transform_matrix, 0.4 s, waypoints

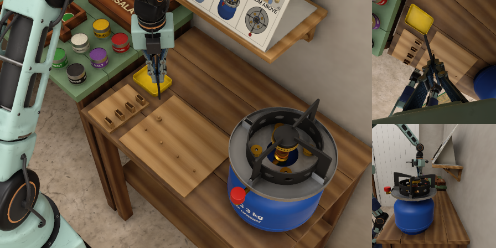R 515 171 193, -1 -1 -100, 76 -65 0, 4. Camera -5 -517 1214, 38 43 -82, 73 -68 -2
matrix: 0.648 0.761 -0.008 0.515 0.761 -0.648 -0.014 0.171 -0.016 0.003 -1.000 0.193; gripper: 0.004

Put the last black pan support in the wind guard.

matrix: 0.988 0.156 -0.017 0.525 0.156 -0.988 -0.001 0.089 -0.017 -0.001 -1.000 0.239; gripper: 0.000
